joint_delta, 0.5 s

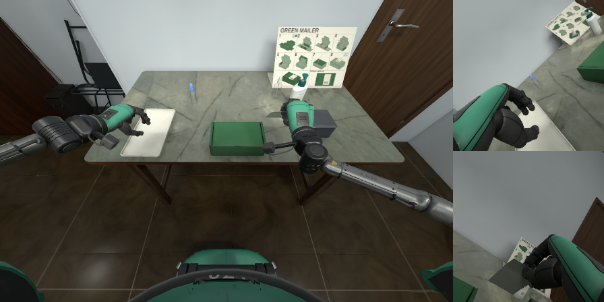R joints 38 60 -59 121 -39 -57 97, 571 -199 936, 80 -1 -60, 60 -2 80, 0, tips 14 43 123, 19 53 126, 4 54 125, -12 47 121, -28 49 109. L joints 19 82 -29 118 40 -20 39, 533 293 902, 40 -13 -91, -86 30 -42, 26, tips 15 -26 124, 24 -68 126, 6 -67 125, -10 -40 66, -21 -39 59. Torso joints 238. Base. Head 0 45. Camera 137 0 1282, 61 0 -79, 0 -100 0

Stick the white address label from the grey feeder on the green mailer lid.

R536276435448462382380500t504516493i500486494m500493496r500500500 L500502501501501501501501t500500500i500499499m500500500r500500500l501500500 T499 B500500500
